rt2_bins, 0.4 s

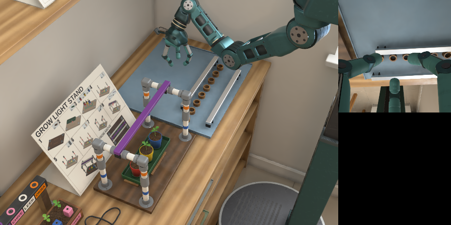R 563 -69 208, -9 1 -100, -55 -84 4, 48, tips 0 -32 153, 28 16 152, -28 16 152. Base. Camera -54 1199 1327, 32 -62 -71, -89 -46 0

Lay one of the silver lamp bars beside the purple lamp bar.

0 103 72 93 129 136 135 172 128 128 128 128 128 128 128 128 128 128 128 128
